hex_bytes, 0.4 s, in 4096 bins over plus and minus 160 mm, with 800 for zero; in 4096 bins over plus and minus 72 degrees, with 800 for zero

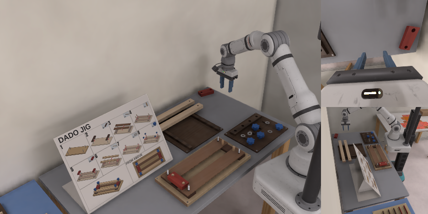R 325 982 1669, 1 100 0, -61 1 79, 50. Base. Camera 1922, -2 55 84, 100 4 0

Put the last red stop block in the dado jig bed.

8C8C868C47FF8038FB8B3800800800
